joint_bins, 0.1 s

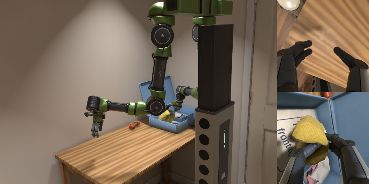R joints 27 -13 97 14 -80 -28, 468 -315 119, 77 12 -63, 64 -14 75, 0, tips 0 -7 143, 12 9 147, -12 8 146. L joints 45 1 100 49 -101 82, 435 426 200, 19 -3 -98, 50 -86 12, 52, tips 0 35 145, 12 -34 146, -12 -34 146. Torso joints 818. Base. Camera -731 1243 782, 68 -69 -24, -72 -69 -5

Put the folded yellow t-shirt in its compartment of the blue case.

128 125 129 124 132 128 0 128 128 128 128 128 128 128 128 128 128 128 128 128 128 128 107 128 128 128 128 128 128 128 128 128 128 128 128 128
